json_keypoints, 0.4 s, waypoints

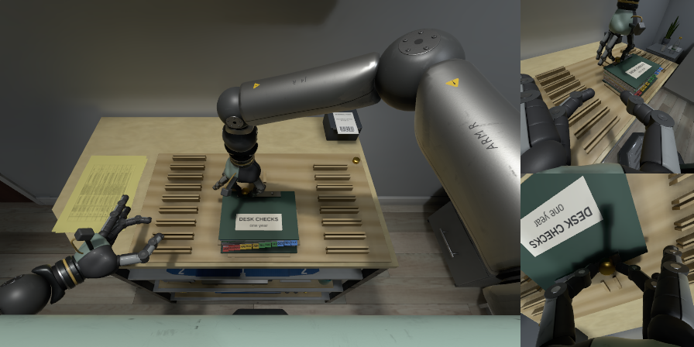R 496 46 110, 0 0 -100, 37 93 1, 26, tips 0 -23 145, 23 85 142, 0 20 146, -23 78 145. L 348 263 172, 66 -69 -30, -72 -69 0, 38, tips 0 29 144, 23 -101 130, 0 -27 147, -23 -102 129. Base. Head 0 55. Camera 126 3 725, 57 0 -82, 0 -100 0
{"right": {"points": [495.6, 45.8, 230.0, 487.5, 25.1, 109.9, 504.5, 67.6, 110.1], "thumb": [0.0, -23.3, 144.6], "index": [23.0, 85.4, 142.4], "middle": [0.0, 20.3, 146.0], "ring": [-23.0, 77.7, 144.7]}, "left": {"points": [269.0, 345.9, 207.8, 327.3, 243.1, 172.3, 369.0, 283.0, 172.2], "thumb": [0.0, 28.8, 144.4], "index": [23.0, -101.4, 130.4], "middle": [0.0, -26.6, 146.8], "ring": [-23.0, -102.5, 129.3]}, "base": [0.0, 0.0, 0.000], "head": [0.001, 0.959]}

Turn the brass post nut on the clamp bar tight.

{"right": {"points": [493.6, 46.8, 229.3, 506.7, 27.0, 109.2, 481.9, 68.1, 109.3], "thumb": [0.0, -23.9, 144.5], "index": [23.0, 96.3, 134.8], "middle": [0.0, 22.3, 146.1], "ring": [-23.0, 97.8, 132.2]}, "left": {"points": [268.7, 345.6, 207.7, 327.1, 242.9, 172.0, 368.7, 282.7, 171.9], "thumb": [0.0, 29.1, 144.4], "index": [23.0, -103.3, 129.2], "middle": [0.0, -26.5, 146.9], "ring": [-23.0, -102.0, 129.6]}}
